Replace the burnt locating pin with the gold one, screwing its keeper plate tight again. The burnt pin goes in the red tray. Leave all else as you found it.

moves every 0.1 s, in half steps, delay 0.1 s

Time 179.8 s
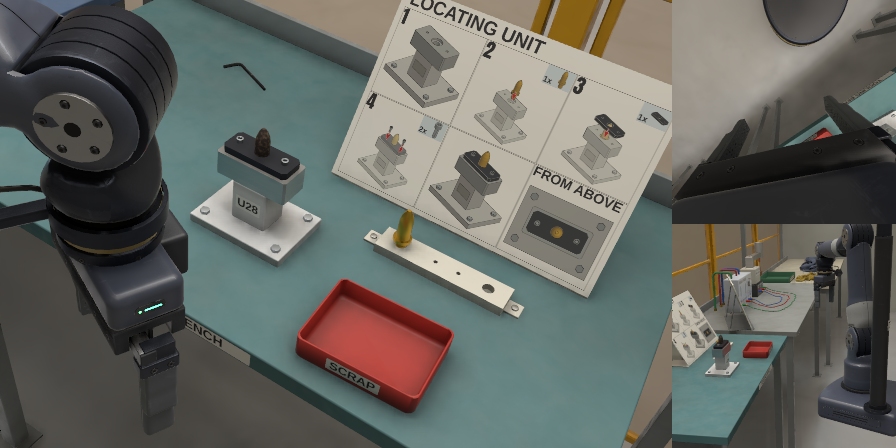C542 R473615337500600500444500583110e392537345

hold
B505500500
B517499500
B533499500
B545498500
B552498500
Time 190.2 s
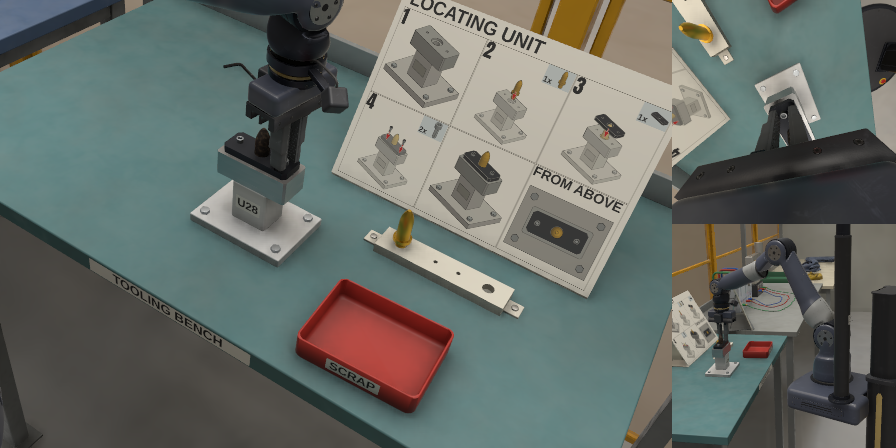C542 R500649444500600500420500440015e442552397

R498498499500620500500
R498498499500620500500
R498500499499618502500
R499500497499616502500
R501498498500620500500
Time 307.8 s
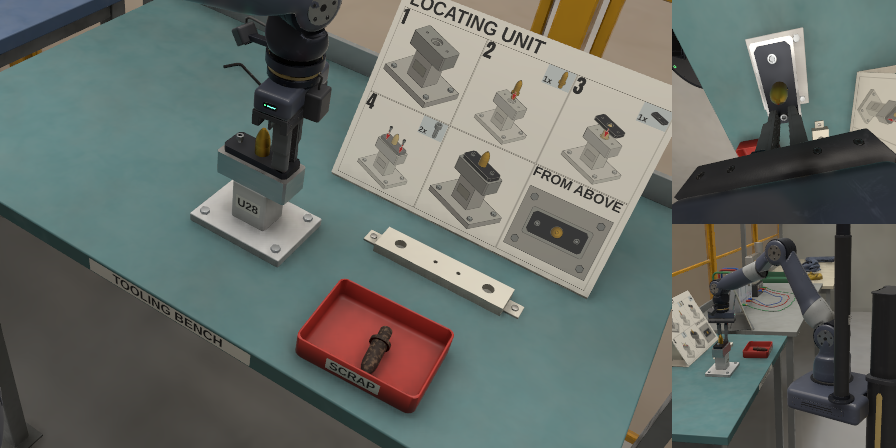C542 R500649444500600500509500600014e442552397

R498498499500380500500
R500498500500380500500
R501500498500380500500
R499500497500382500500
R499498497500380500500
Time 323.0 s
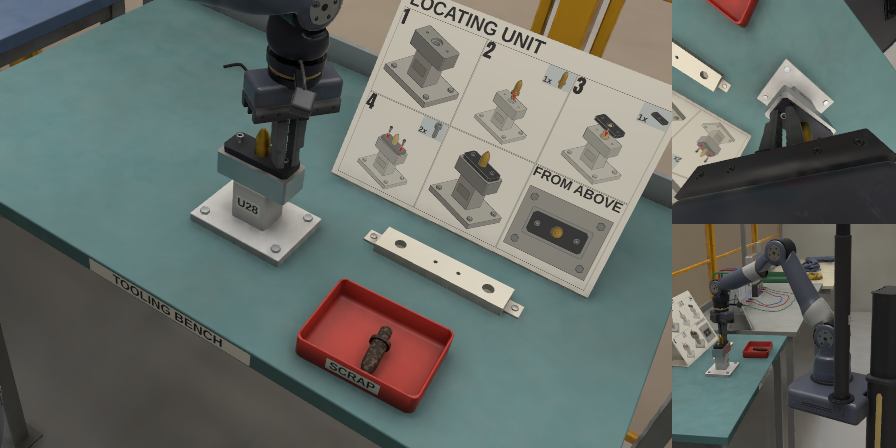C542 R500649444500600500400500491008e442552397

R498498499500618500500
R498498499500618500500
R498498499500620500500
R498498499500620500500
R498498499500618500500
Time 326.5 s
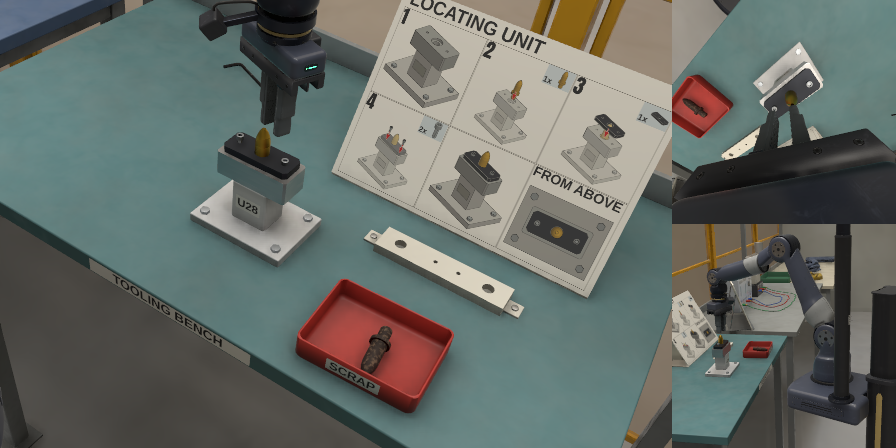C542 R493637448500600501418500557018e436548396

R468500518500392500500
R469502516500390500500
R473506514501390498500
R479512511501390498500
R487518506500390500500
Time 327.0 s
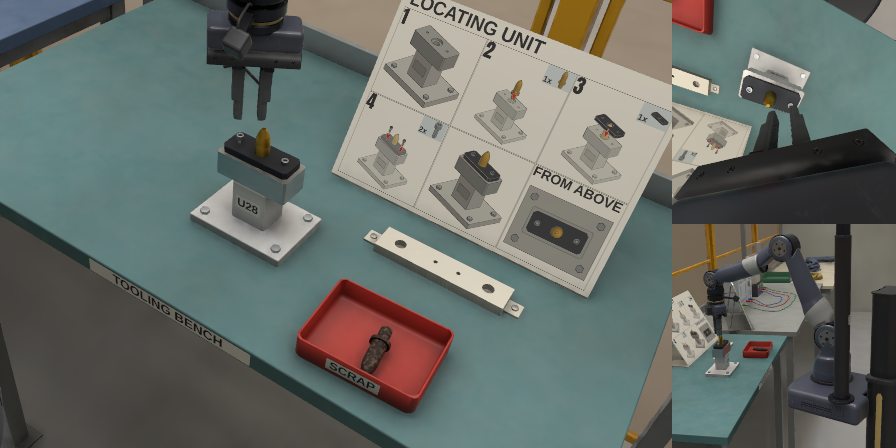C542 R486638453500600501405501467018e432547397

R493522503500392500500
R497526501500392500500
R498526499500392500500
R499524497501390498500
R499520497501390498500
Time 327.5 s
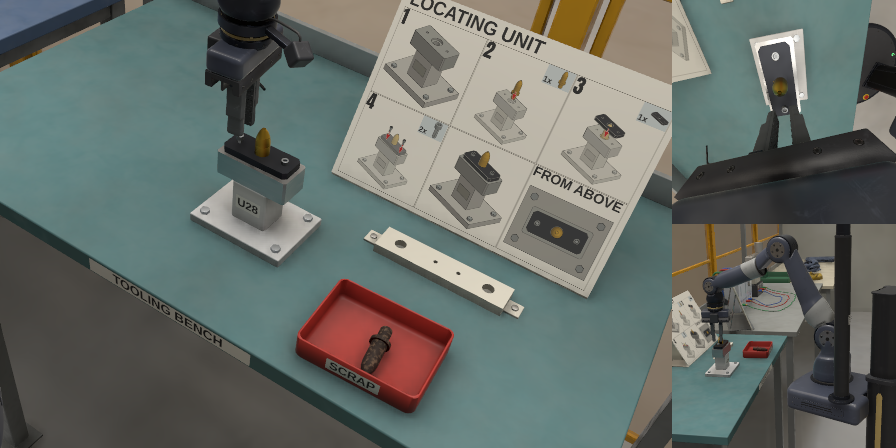C542 R485646454500600500490500401018e434549399

R499516497500390500500
R499510497500396500481
R499504497500436500500
R499500497500478500500
hold
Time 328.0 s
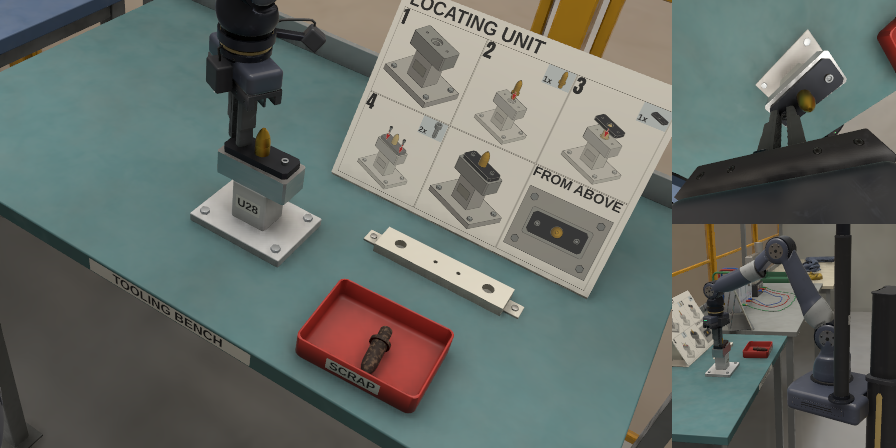C542 R485648453500600500557500418008e435550400

hold
hold
R500500500502550501500
R500500500502600501500
R500500500500616500500
R500500500500620500500
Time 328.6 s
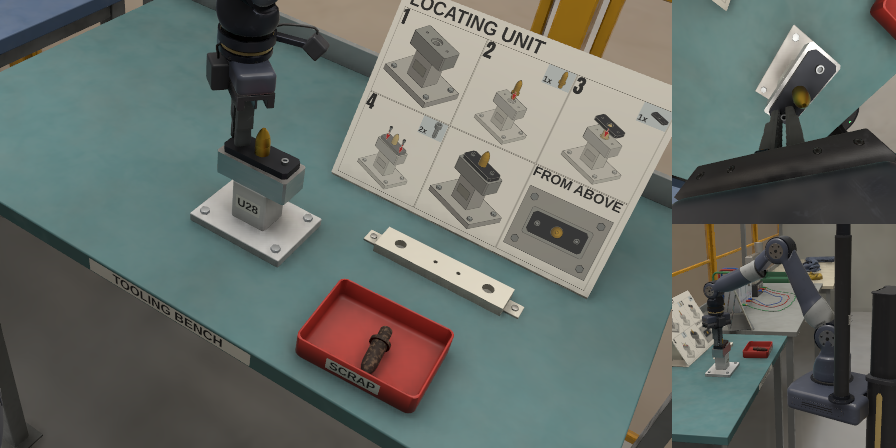C542 R485648453500600500501500400008e435550400

R499500502500620500500
R499500502500620500500
R499500502500622500500
R499500502500620500500
R499500502502620501500
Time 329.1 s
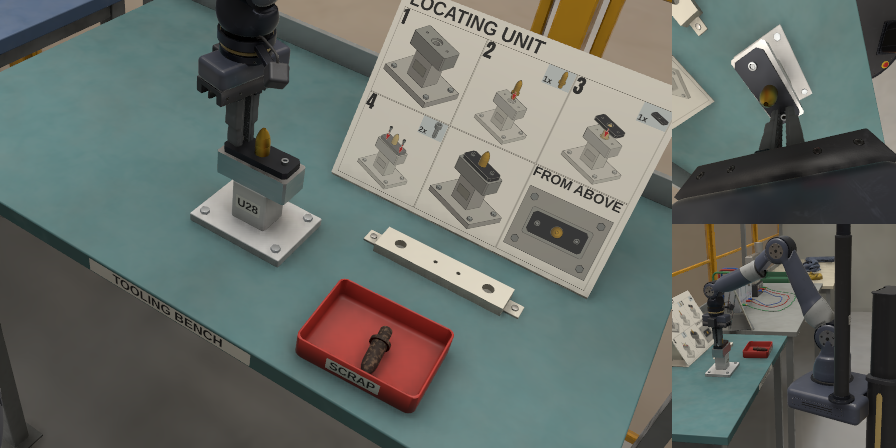C542 R485648453500600500416500446008e435550400

R499500502502620501500
R499500502500620500500
R499500502500620500500
R501500503502620501500
R501500503503620499500
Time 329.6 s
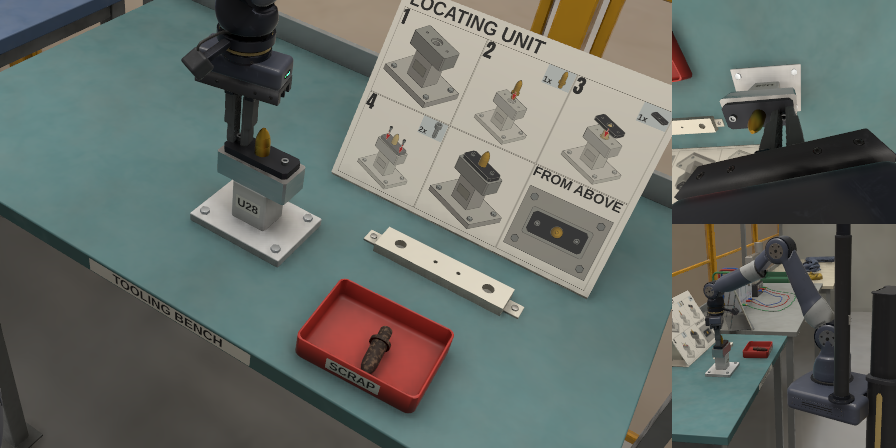C542 R485648453500600500415500553008e435550400

R502500501501620498500
R502500501500620500500
R502500501502620501500
R502500501501622498500
R502500501500620500500
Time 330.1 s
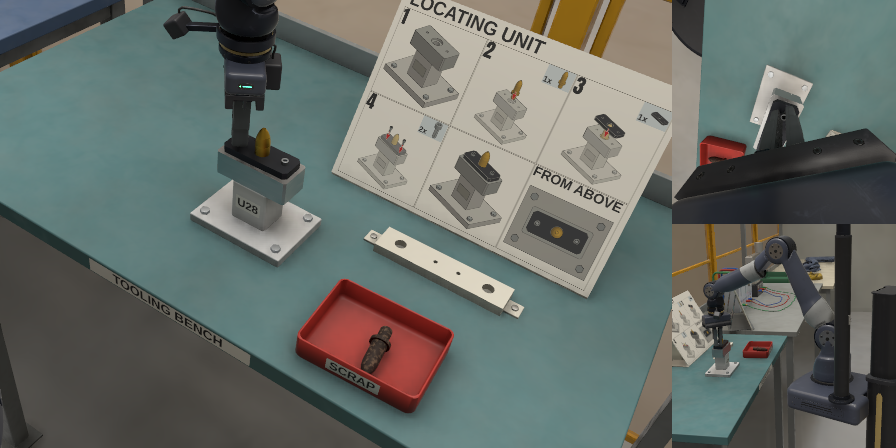C542 R485648453500600500511500599008e435550400

R502500501502620501500
R500500500501620498500
R500500500501620498500
R500500500500618500500
R500500500502618501500
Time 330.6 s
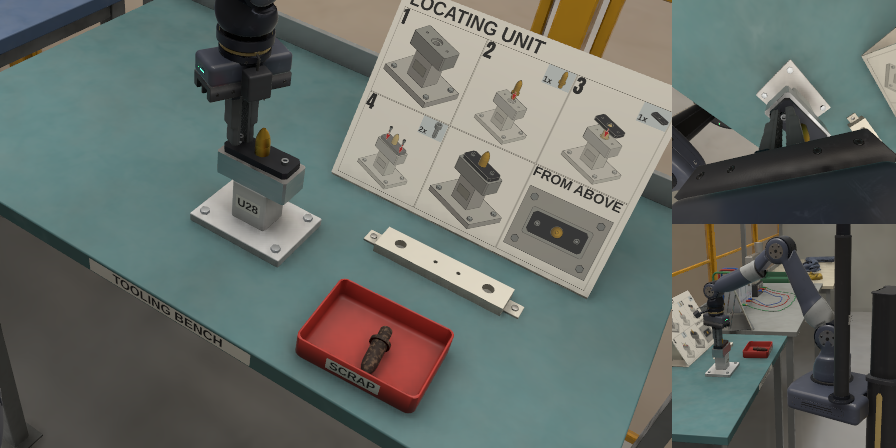C542 R485649453500600500595500532008e435550400

R500500500500618500500
R500500500500612500510
R500500500500568500507
R500500500502524501500
hold
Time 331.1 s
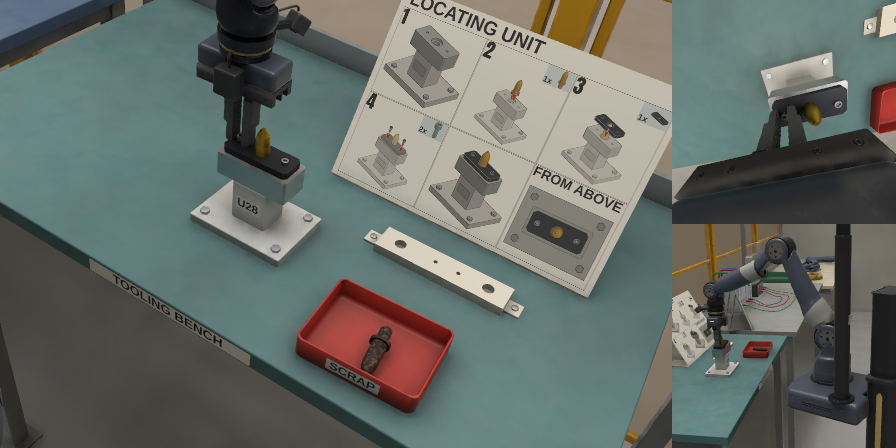C542 R485649454500600500586500449015e435550400

R499498497501492498500
R499498497501450498500
R499498497500404500500
R499498497500384500500
R499500497501382498500
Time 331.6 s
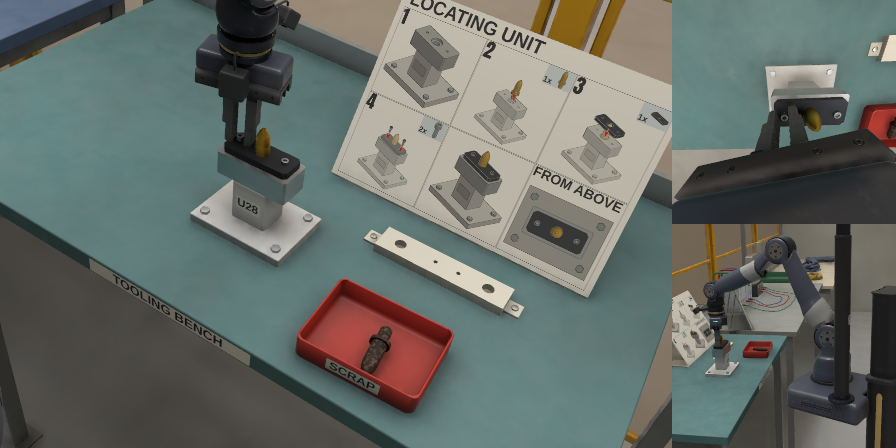C542 R485649454500600500600500506015e435550400

R499498497501382498500
R499498497500382500500
R500498500500380500500
R500500500500380500500
R499500497501382498500
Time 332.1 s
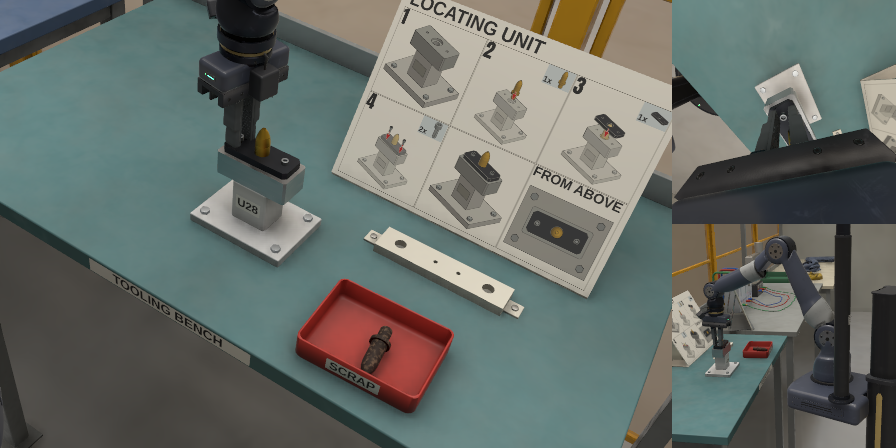C542 R485649454500600500538500592015e435550400

R499498497501382498500
R499498497500382500500
R499498497500382500500
R499500497500380500500
R499498497501380498500
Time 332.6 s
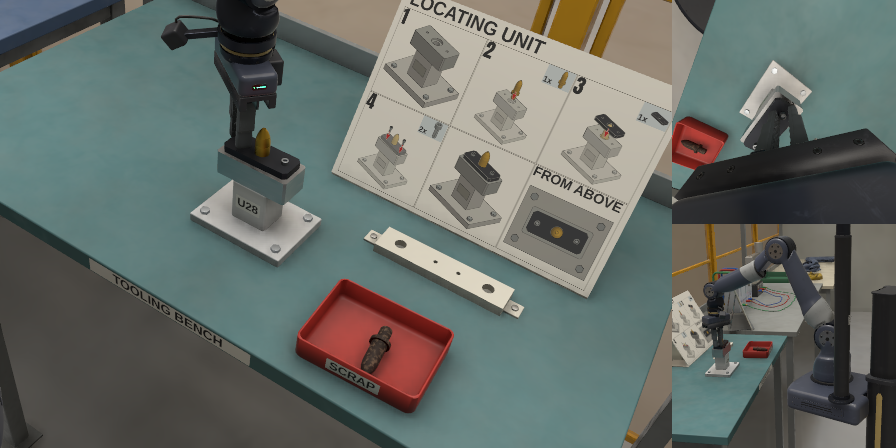C542 R485649454500600501433499574015e435550400

R498498499501382498500
R498498499498382499500
R499500497498382499500
R499500497500380500500
R499498497500382500500
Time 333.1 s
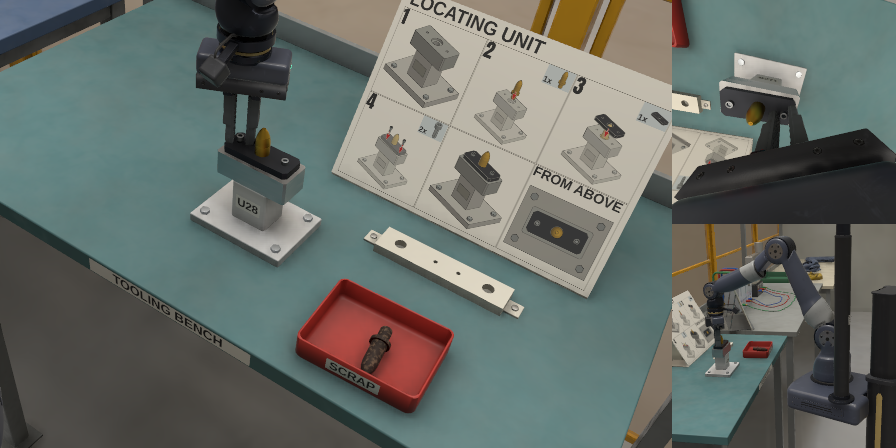C542 R485649454500600500402500482015e435550400

R501498498501382498500
R498498499501382498500
R498498499500382500500
R499498497500382500500
R501500498500382500500
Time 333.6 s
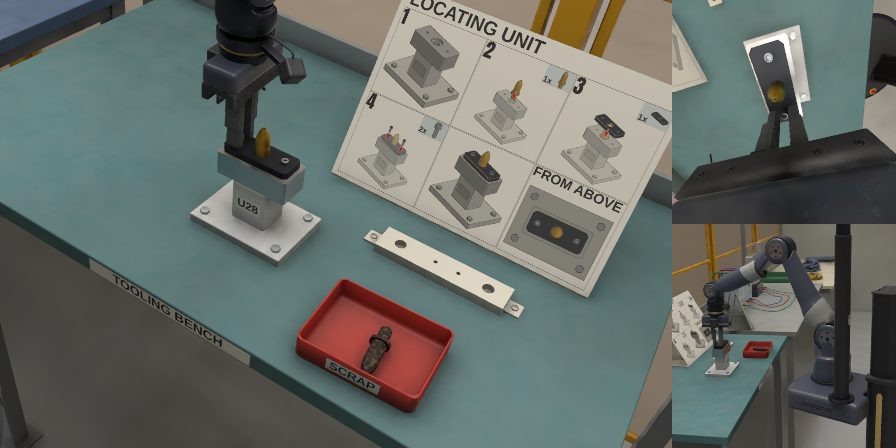C542 R485649454500600500473500404015e435550400

R499500497500380500500
R499498497500390500485
R499498497501432498500
R498498499501476498500
hold
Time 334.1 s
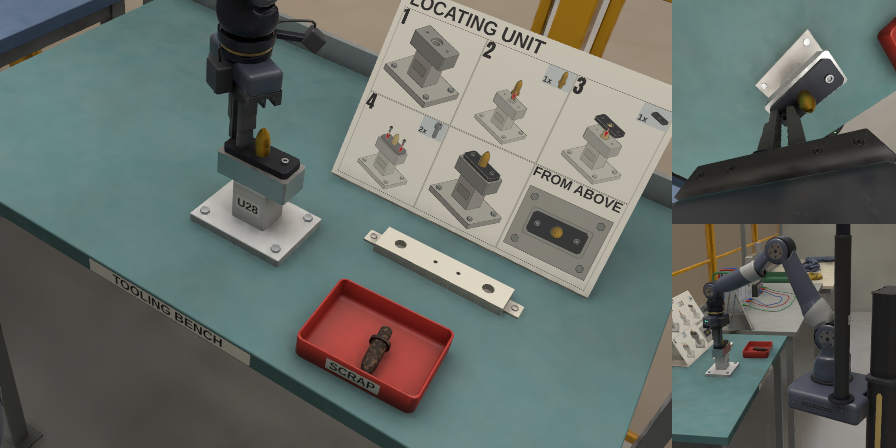C542 R485649453501600500557500418009e435549400

hold
hold
R498500499502552501500
R498500499502602501500
R498500499501618503500
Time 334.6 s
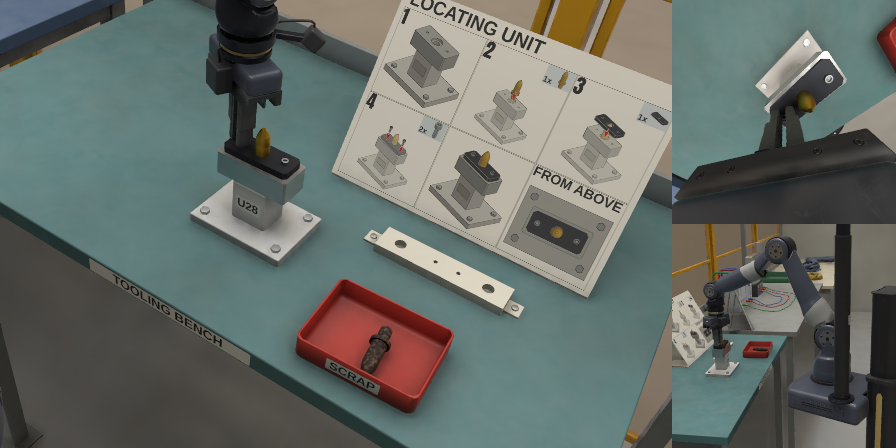C542 R485649453501600500523500403008e435549400

R497500501499618502500
R497500501500622500500
R497500501502620501500
R499500502502620501500
R499500502502622501500
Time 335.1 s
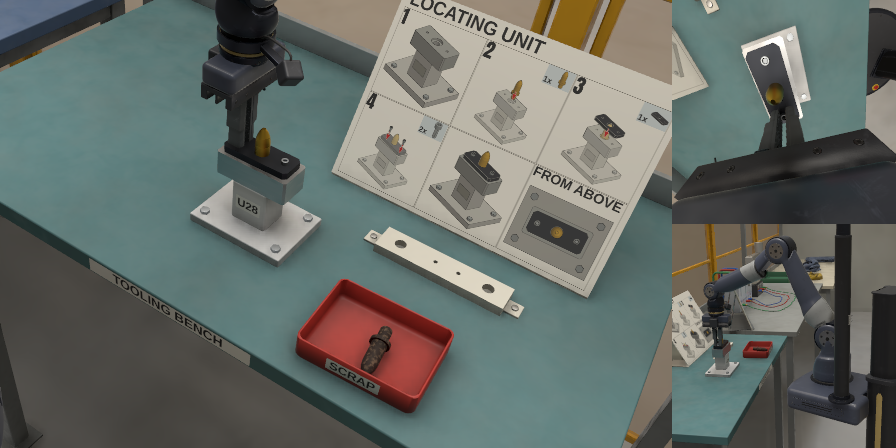C542 R485649453500600500422500437008e435550400

R499500502502618501500
R499500502502620501500
R499500502500620500500
R501500503500620500500
R501500503502620501500
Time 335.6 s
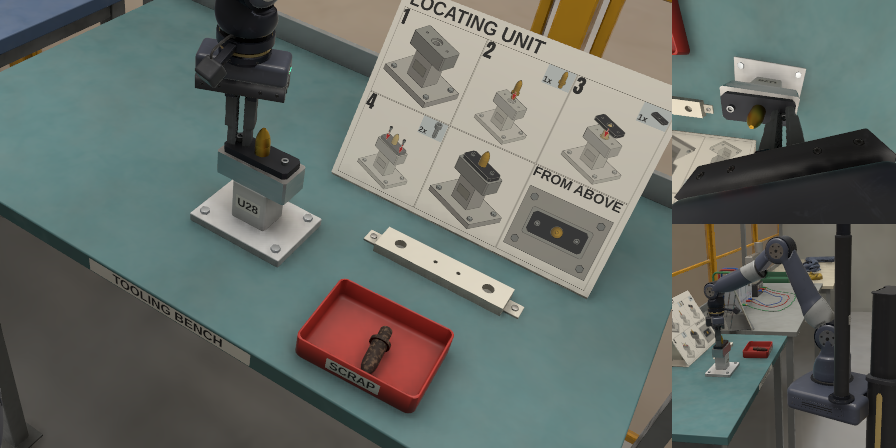C542 R485649453500600500405500532008e435550400

R501500503503620499500
R501500503503620499500
R501500503502622501500
R502500501502620501500
R502500501500618500500
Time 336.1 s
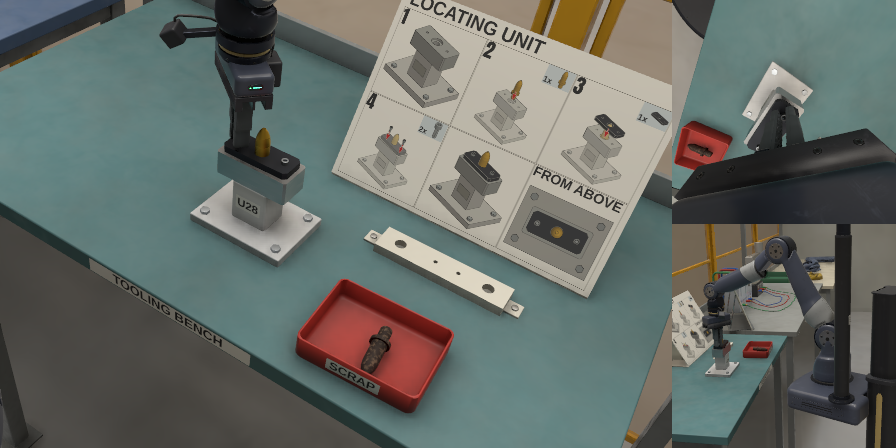C542 R485649453500600500499500600008e435550400

R502500501500620500500
R502500501501620498500
R502500501501620498500
R501500498500618500500
R501500498500622500500
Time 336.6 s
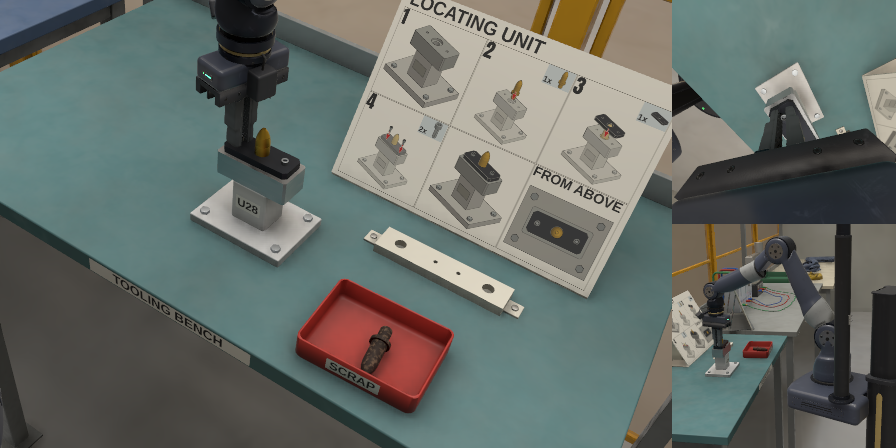C542 R485649454500600500590500543008e435550400

R501500498500620500500
R501500498500620500500
R500500500500610500510
R500500500500570500506
hold
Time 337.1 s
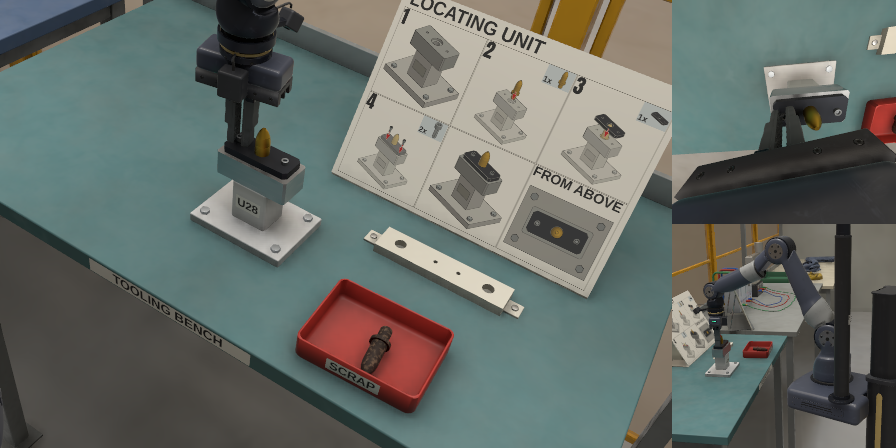C542 R485649454500600500588500452017e435550400

hold
R498498496500492500500
R499498497501450498500
R499498497501404498500
R499498497500386500500
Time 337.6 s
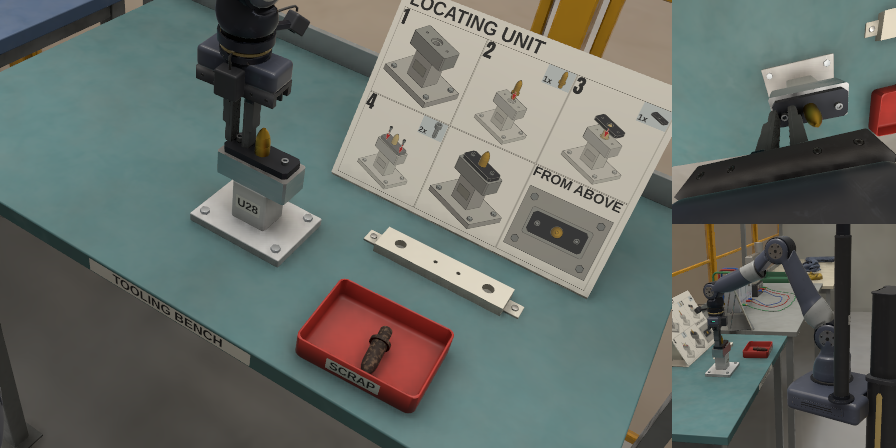C542 R485649454501600500599500483014e435550400

R499500497500382500500
R501500498500380500500
R498498499500382500500
R498498499500380500500
R499498497500382500500
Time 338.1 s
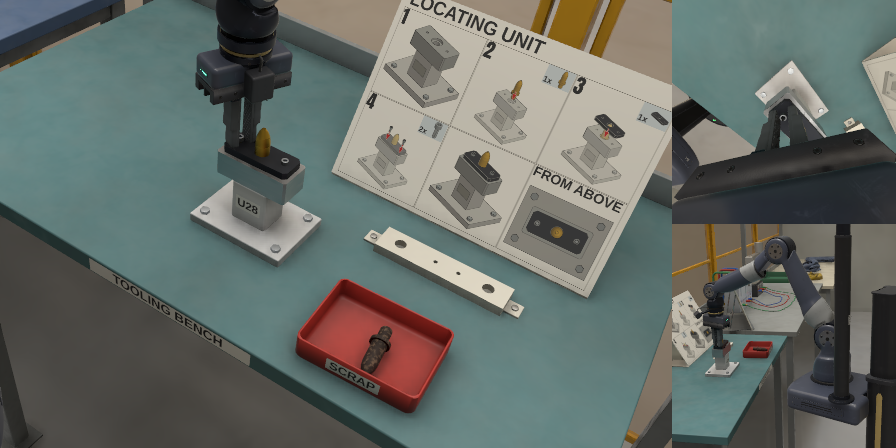C542 R485649454500600500566500575014e435550400

R501498498500382500500
R499498497500382500500
R499500497500382500500
R499498497501380498500
R498498499500382500500
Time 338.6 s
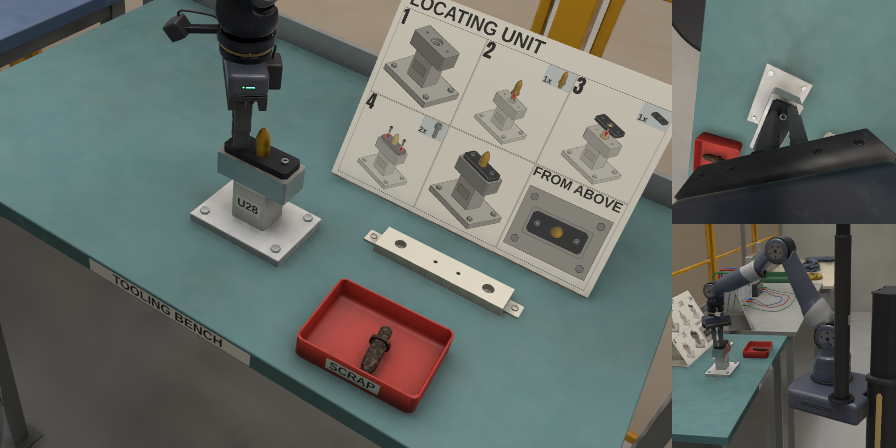C542 R485649454500600500461500592014e435550400

R498498499500382500500
R501500498500382500500
R499498497500382500500
R499498497500380500500
R499498497501382498500
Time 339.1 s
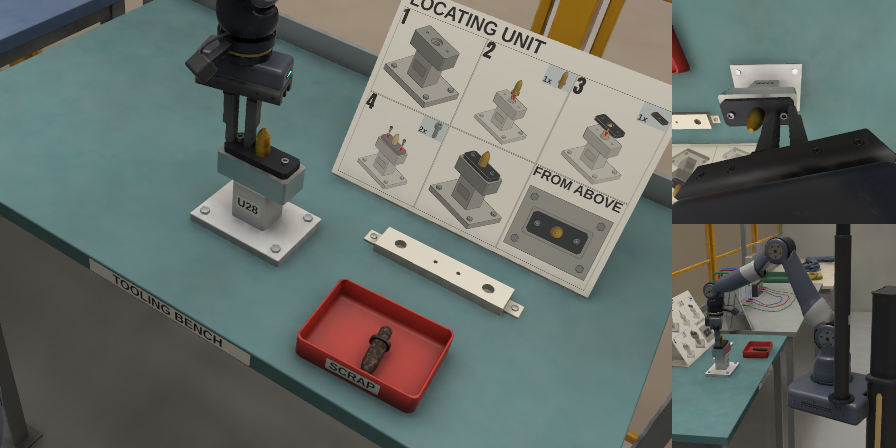C542 R485649454500600500400500505014e435550400

R499498497501382498500
R498498499500380500500
R500500500500382500500
R501500498500382500500
R499498497501382498500
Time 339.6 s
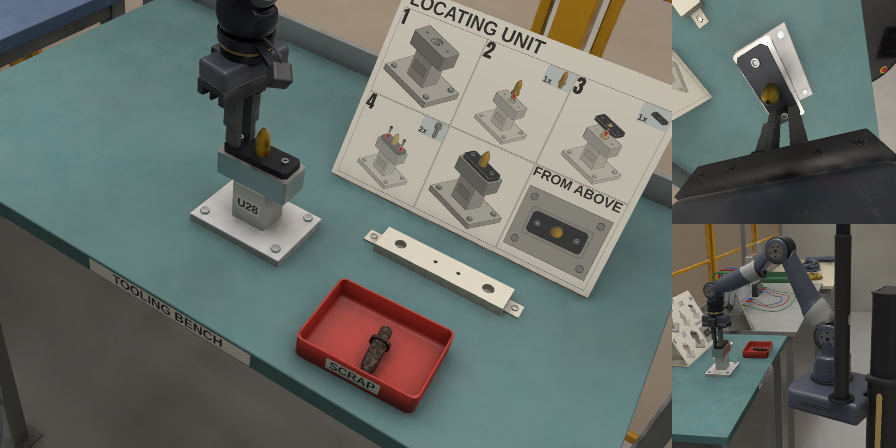C542 R485649454500600500463500407014e435550400

R499498497501382498500
R499498497500382500500
R499498497500388500485
R499498497500430500500
hold
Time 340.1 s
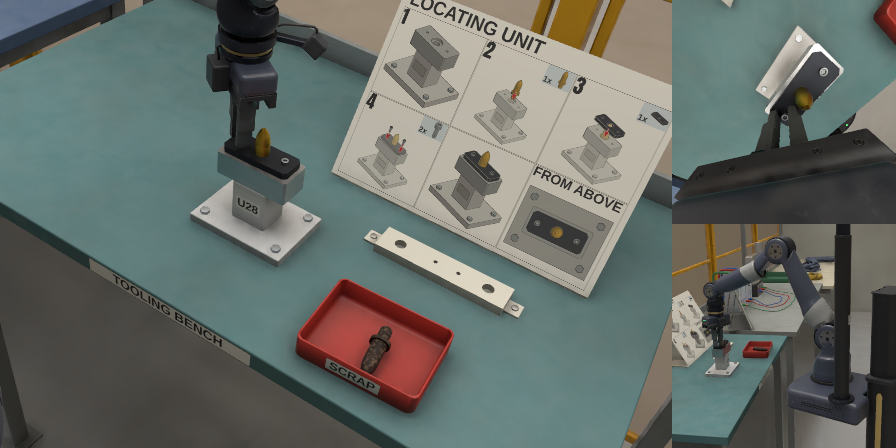C542 R485649454500600500553500415010e435550400

hold
hold
hold
R498498499500550500500
R498498499500600500500
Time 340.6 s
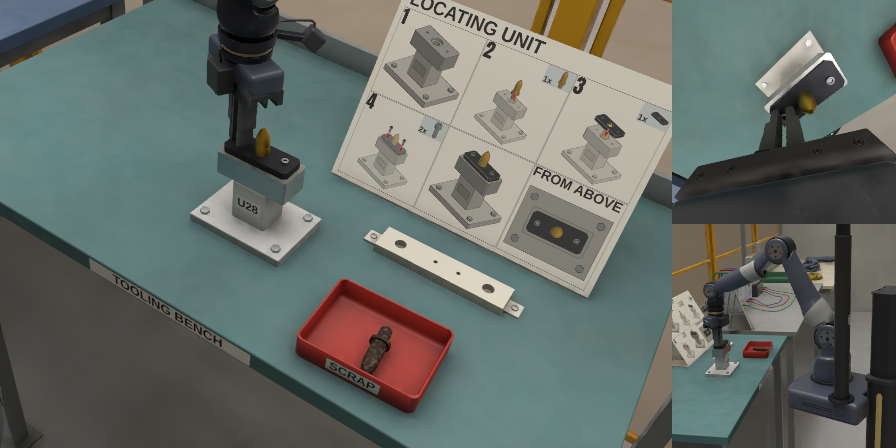C542 R485649453500600500534500406008e435550400

R498498499500618500500
R498498499500618500500
R497498501500620500500
R499498502500620500500
R499498502502618501500
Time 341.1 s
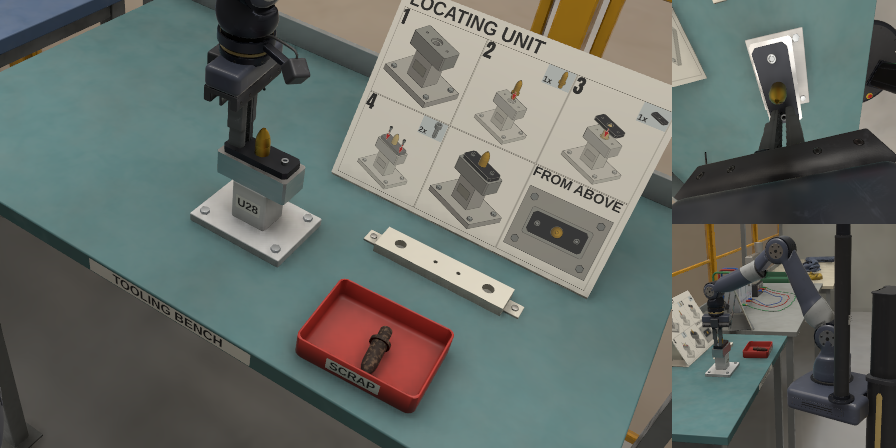C542 R485649453500600500430500429008e435550400

R499498502502620501500
R499498502502620501500
R499500502500620500500
R499500502500620500500
R501500503502618501500
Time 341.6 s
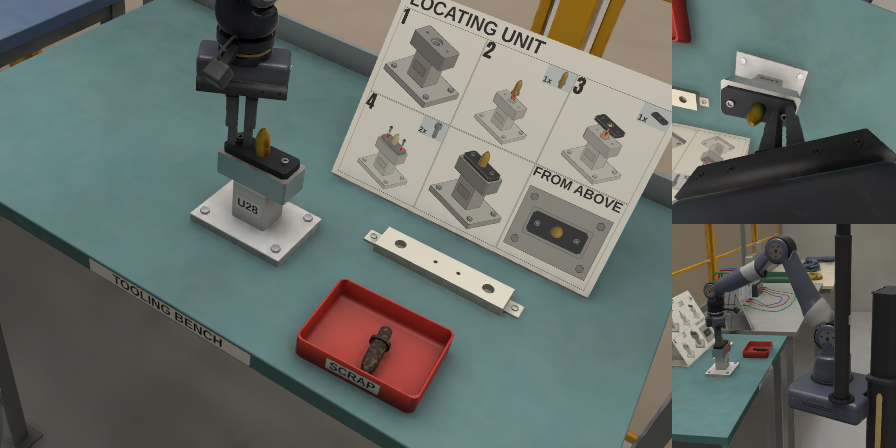C542 R485649453500600500402500521008e435550400

R501500503502620501500
R501500503501620498500
R501500503501620498500
R502500501503620499500
R502500501502620501500
